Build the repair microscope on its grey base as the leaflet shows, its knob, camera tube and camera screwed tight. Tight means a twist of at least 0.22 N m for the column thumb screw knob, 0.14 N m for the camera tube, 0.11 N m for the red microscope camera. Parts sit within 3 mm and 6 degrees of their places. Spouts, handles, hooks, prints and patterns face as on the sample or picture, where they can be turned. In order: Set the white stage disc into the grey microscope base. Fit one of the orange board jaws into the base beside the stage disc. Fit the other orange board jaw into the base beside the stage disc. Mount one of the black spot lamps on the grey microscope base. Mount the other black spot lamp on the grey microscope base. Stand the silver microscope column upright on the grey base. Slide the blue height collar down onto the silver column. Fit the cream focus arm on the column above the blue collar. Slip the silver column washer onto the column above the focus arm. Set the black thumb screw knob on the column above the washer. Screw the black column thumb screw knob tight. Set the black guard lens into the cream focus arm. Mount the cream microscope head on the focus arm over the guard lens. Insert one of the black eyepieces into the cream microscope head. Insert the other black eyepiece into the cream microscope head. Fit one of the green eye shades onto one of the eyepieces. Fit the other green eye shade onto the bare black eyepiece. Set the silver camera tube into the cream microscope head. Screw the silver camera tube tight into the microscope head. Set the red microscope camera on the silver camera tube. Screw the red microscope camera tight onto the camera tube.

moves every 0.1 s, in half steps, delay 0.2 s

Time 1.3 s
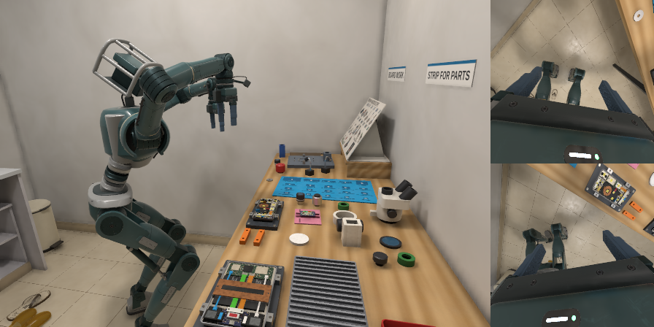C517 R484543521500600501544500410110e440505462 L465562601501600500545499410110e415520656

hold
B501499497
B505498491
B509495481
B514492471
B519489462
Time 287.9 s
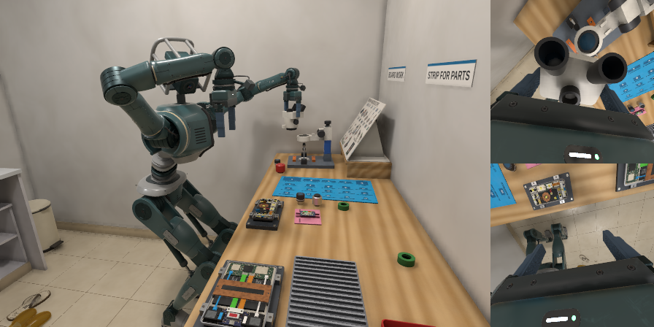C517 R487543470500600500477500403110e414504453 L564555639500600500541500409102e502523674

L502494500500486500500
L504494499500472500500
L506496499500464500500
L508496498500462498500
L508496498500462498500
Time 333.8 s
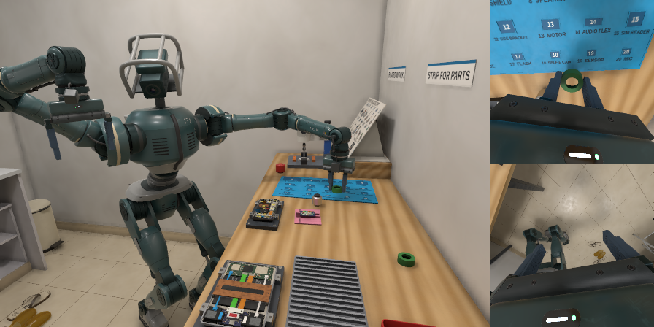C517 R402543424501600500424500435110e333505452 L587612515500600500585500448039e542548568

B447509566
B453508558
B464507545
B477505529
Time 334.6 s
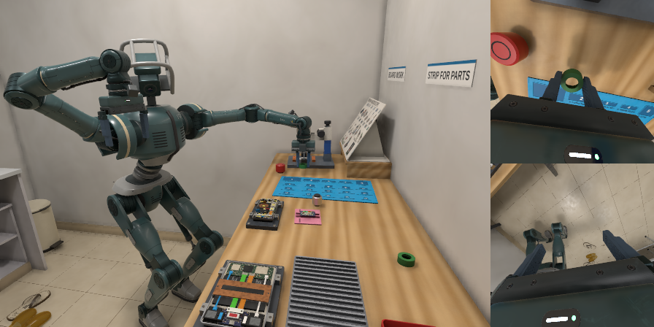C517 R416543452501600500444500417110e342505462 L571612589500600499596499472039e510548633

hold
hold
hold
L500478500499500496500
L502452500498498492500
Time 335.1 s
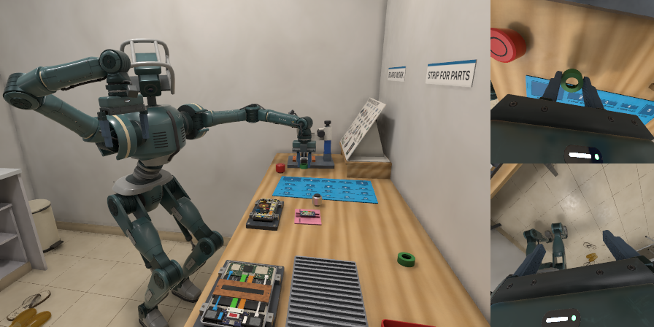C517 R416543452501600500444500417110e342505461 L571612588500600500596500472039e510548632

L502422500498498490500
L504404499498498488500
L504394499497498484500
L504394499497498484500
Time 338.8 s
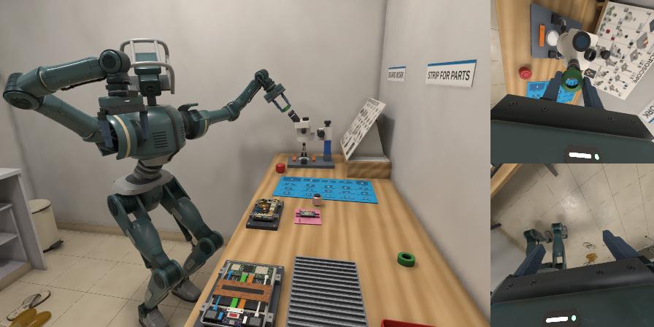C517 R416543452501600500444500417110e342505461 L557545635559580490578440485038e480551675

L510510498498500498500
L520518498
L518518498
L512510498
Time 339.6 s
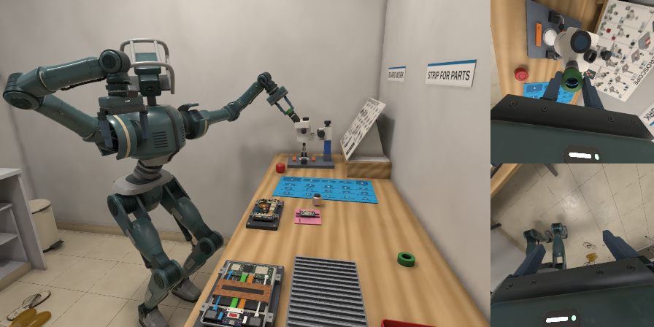C517 R416543452501600500444500417110e342505461 L560548634560579489578439486038e480551675

hold
L504506499
L508510498
L510512498
L510512498
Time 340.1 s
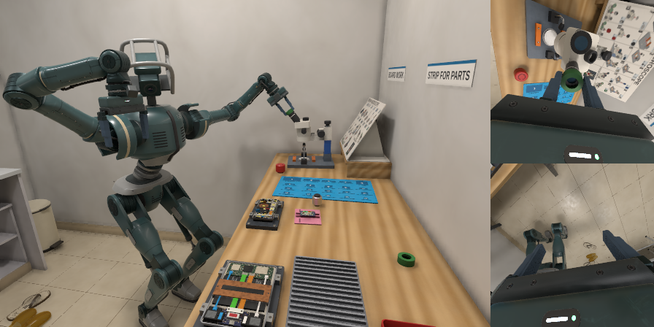C517 R416543452501600500444500417110e342505461 L561549634560579489578439486038e480551675

L512514498
L512514498
hold
L508512500
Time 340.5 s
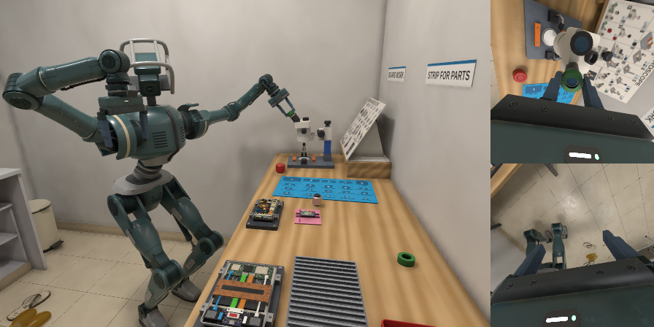C517 R416543452501600500444500417110e342505461 L562551634560579489578439486039e480551675

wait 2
L506506501
L502502502500502500511
hold
L500498500
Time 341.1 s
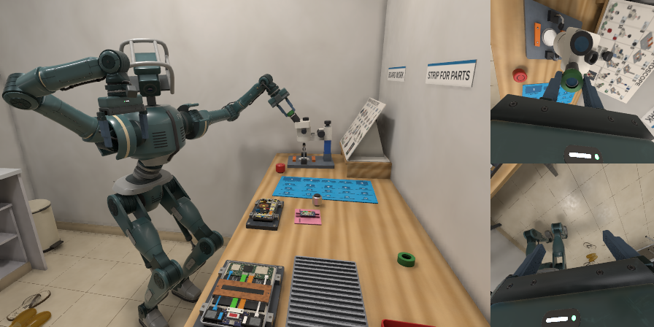C517 R416543452501600500444500417110e342505461 L562551634560579489578439486040e480551675

hold
hold
hold
L488488502
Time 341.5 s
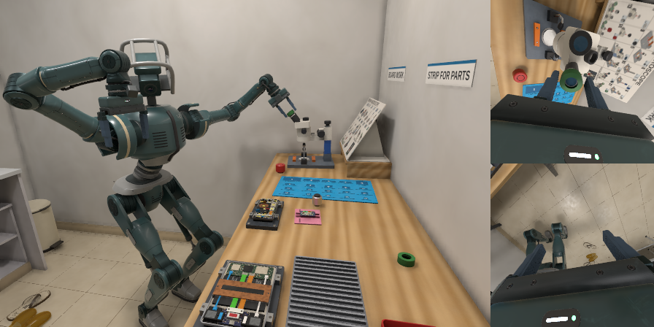C517 R416543452501600500444500417110e342505461 L562551634560579489578439485050e480551675

L477474505
L473466506500498500500
L477468505
L486480503
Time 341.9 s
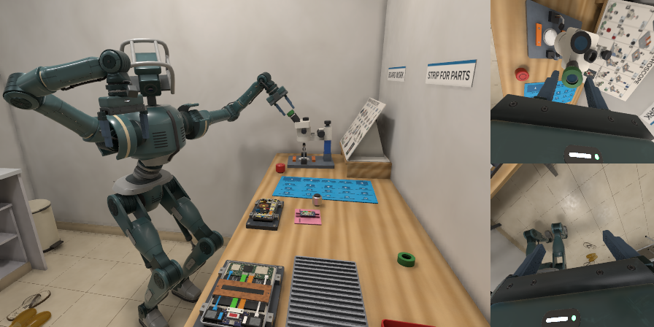C517 R416543452501600500444500417110e342504461 L559547635560579489578439485050e479551675

hold
hold
hold
hold
hold
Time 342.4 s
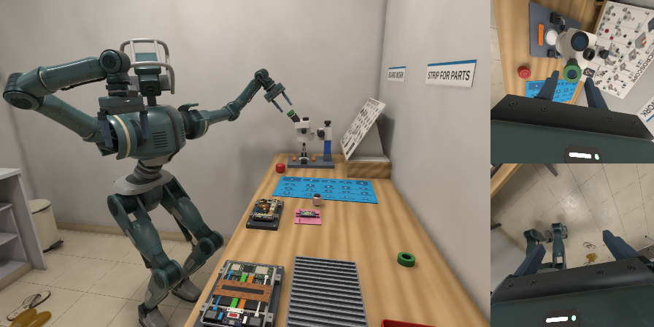C517 R416543452501600500444500417110e342505461 L557544635560579489578439486050e480551675

B501499499
B503496499
B504493498
B505491497
B506489495
B508486494
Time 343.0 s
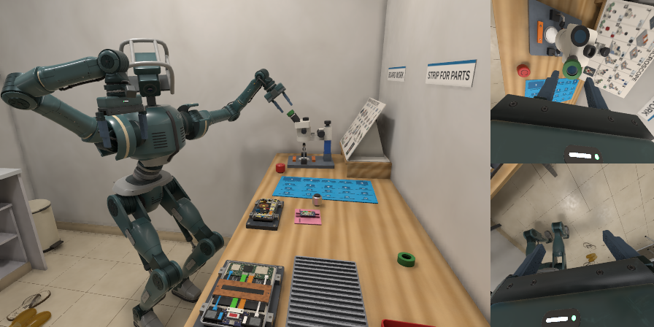C517 R415543449501600500444500417110e342505460 L557544632560579489578439486050e480551673

B510483494
B511480493
B512478492
B513476491
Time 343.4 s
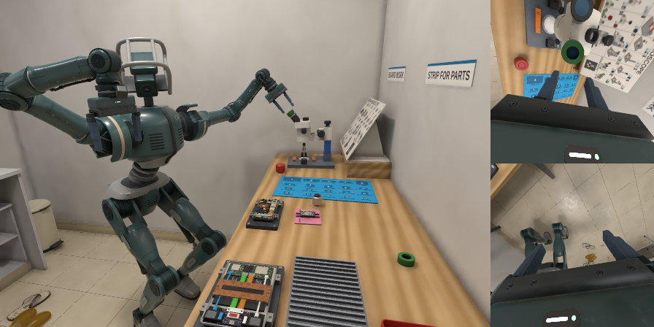C517 R413543442501600500442500418110e340505454 L558544622560579488578439484050e481551665

B515474491
B516472490
B517470489
B518469488
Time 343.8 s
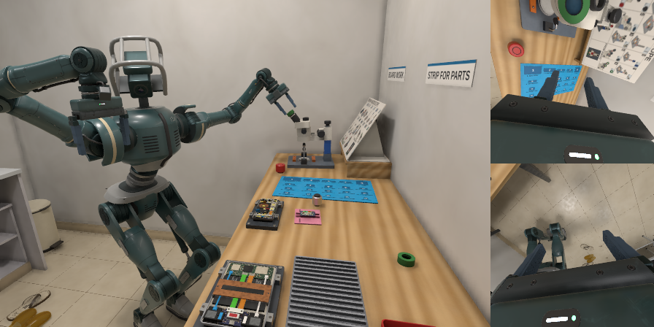C517 R408543430501600500440500420110e336505444 L558544606559579486577439482050e482551651

B519467487
B519465487
B520463487
B521462486
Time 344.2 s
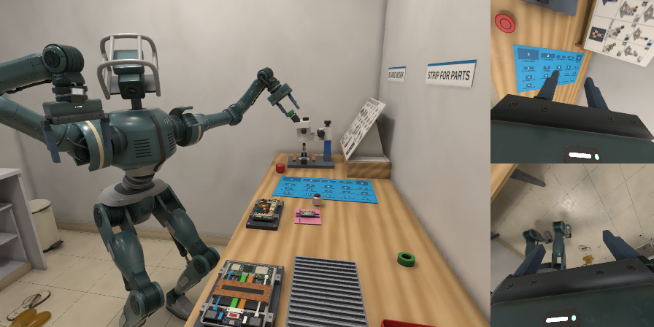C517 R402543414501600500437500422110e330505431 L558544585559579484577439479050e484551633

B522461486
B522461485
B523460485
B523459485
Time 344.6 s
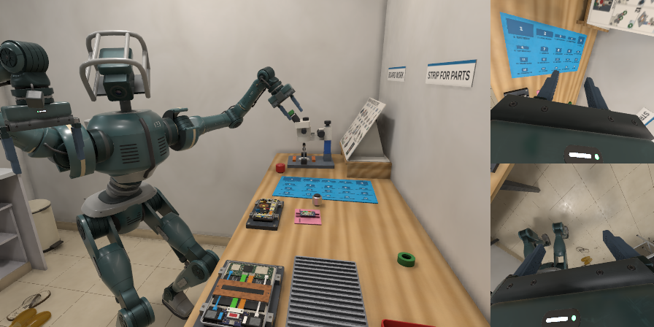C517 R394543395501600500434500425110e323505416 L556544559558579482576439476050e485551611

B523458485
B523458485
L500500500 B523458484
B523459484
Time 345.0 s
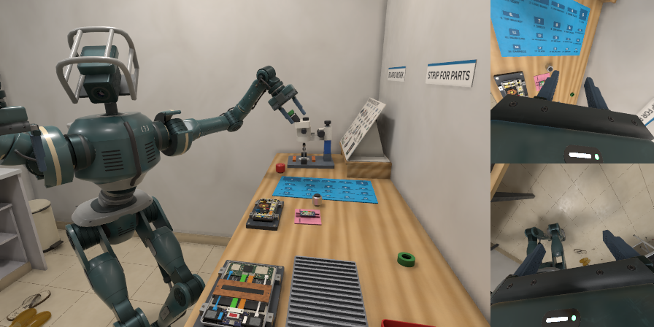C517 R384543375501600500431500428110e314505399 L554544532557579479575439473050e485551587

B523459485
B523459485
B523460485
B522461485
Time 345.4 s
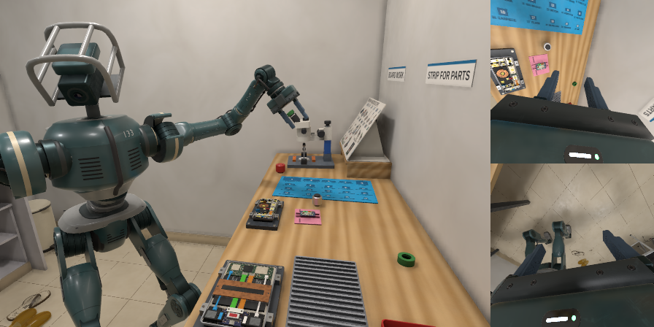C517 R373543356501600500428500431110e305505383 L550544505556579477573439470050e483551563

B521462486
B521462487
B520464487
B519465487
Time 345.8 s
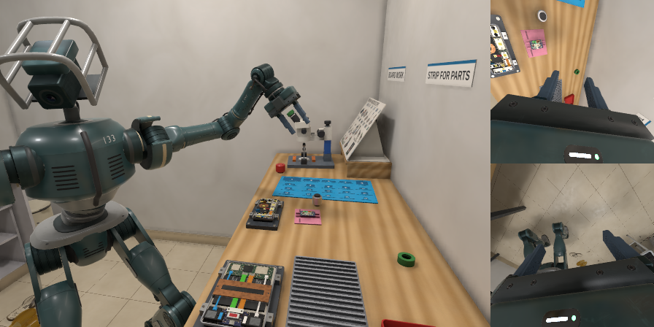C517 R363543338501600500425500434110e295505368 L546544479555579474572439466050e481551540

B518467488
B518469489
B517471489
B515473489
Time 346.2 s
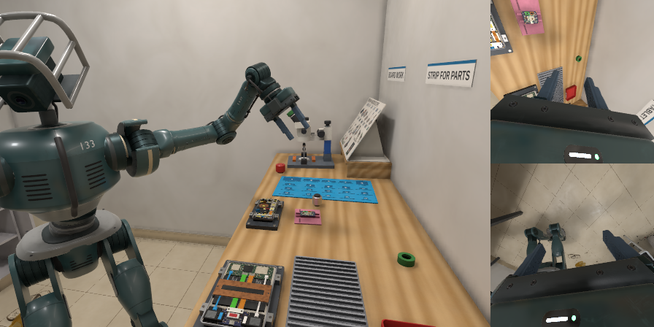C517 R352543323501600500422500437110e286505355 L540544457554579472571439464050e478551520

B514475490
B513477492
B512479493
B510482493
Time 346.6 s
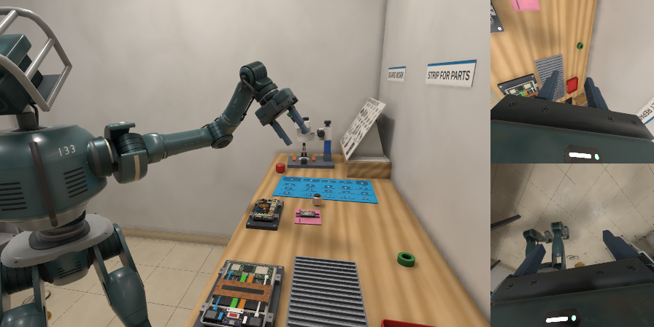C517 R344543311501600500420500439110e278505345 L536544440553579471570439462050e476551504

B509484494
B508487495
B506489496
B504492497
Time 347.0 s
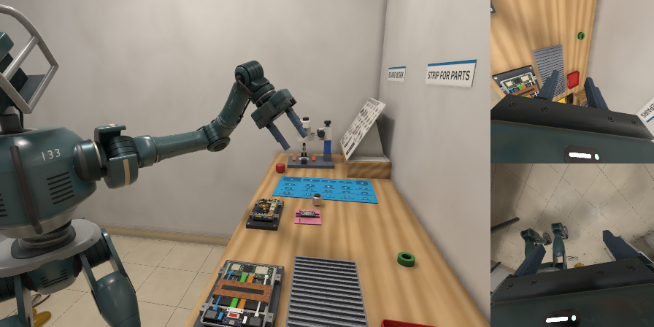C517 R338543304501600500419500441110e273505338 L533544429553579470569439460050e474551493

B503494498
hold
B503501500
B508507500
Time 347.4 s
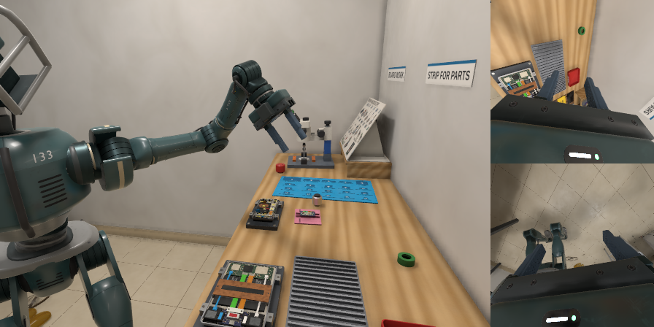C517 R336543301501600500419500442110e270505335 L531544424552579469568439460050e473551488

B516513500
B524520500
B530526501
B535530501
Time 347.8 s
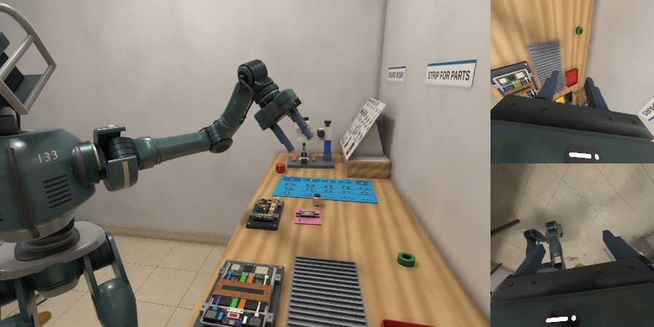C517 R341543299501600500419500442110e274505334 L537544423553579469568439460050e477551487

B539533501
B542535500
B542535500
B541534500
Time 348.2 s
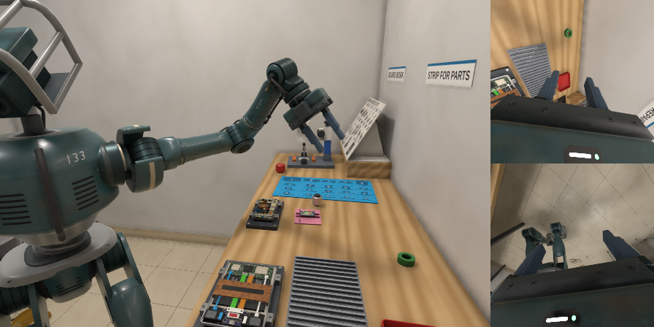C517 R361543294501600500419500441110e292505329 L556544419553579469569439460050e494551483

B538532501
B533529501
B527524500
B521517500
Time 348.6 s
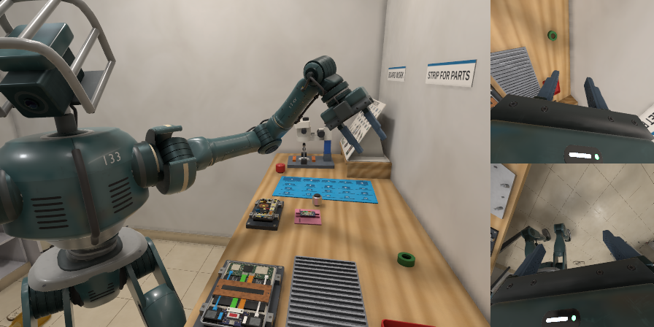C517 R383543289500600500419500441110e314504324 L578544413552579469569439460050e516551477

B513511500
hold
hold
hold
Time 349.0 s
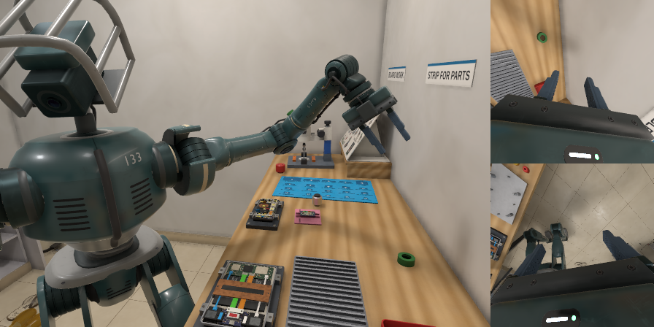C517 R393543286500600500419500441110e327504321 L588544411552580469569439460050e528551475

hold
hold
hold
hold
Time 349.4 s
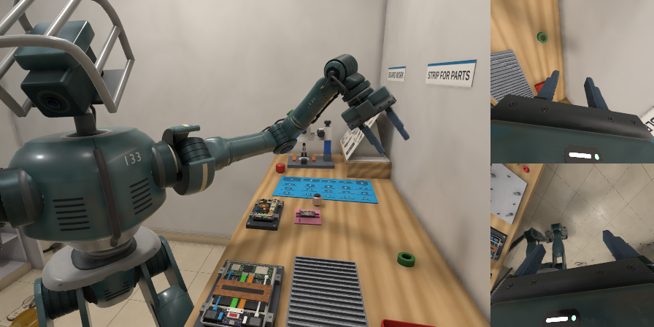C517 R392543287501600500419500441110e327505321 L588544411553579469569439460050e528551475

L504522499503500505517
L510548500508502511500
L518578498512504518500
L522594496515504521500
L522604496517504523500
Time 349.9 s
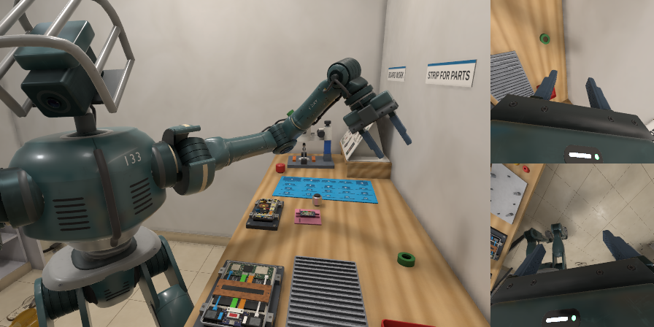C517 R392543287501600500419500441110e327505321 L589548411549582471571443458061e528551475

L522604497517504525500
L522604497516504525500
L522604497516504525500
L522604497515504523500
